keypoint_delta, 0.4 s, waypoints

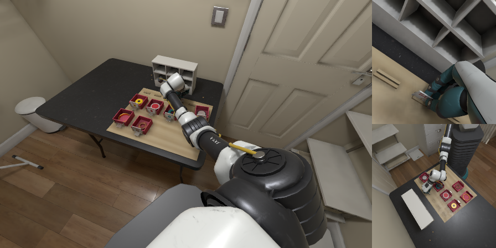R -10 598 685, 0 100 0, 32 0 95, 0, tips 15 38 125, 24 52 126, 6 53 125, -10 40 66, -21 39 59. Base. Head -40 49. Camera 1387, 4 79 61, 100 -5 0

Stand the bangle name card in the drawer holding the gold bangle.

R500493499t501510496i498495498m500496498r500500495l501501495 B500500500
